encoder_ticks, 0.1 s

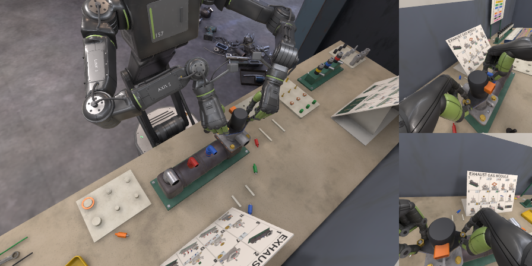R joints 70 29 -71 114 34 -94 112, 520 -44 213, 22 38 -90, 87 -50 0, 2, tips 16 34 124, 16 59 125, 7 45 65, -10 42 57, -22 42 52. L joints 73 40 -69 96 84 -57 30, 523 59 212, -21 -38 -90, -87 49 0, 2, tips 15 -34 124, 16 -59 125, 6 -45 64, -10 -42 58, -21 -41 52. Torso joints 444. Base. Camera 769 -378 821, -40 35 -85, 58 81 6
2847,2375,1240,3347,2433,975,3323,2,16,34,124,16,59,125,7,45,65,-10,42,57,-22,42,52,2874,2508,1264,3143,3000,1399,2390,2,15,-34,124,16,-59,125,6,-45,64,-10,-42,58,-21,-41,52,444,0,0,2048

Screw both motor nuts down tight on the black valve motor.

2847,2375,1241,3347,2436,974,3321,4,15,32,124,16,61,125,7,45,65,-11,42,57,-21,42,52,2873,2508,1264,3142,2999,1398,2390,4,15,-32,124,16,-61,125,6,-45,64,-11,-41,58,-21,-41,52,444,0,0,2048
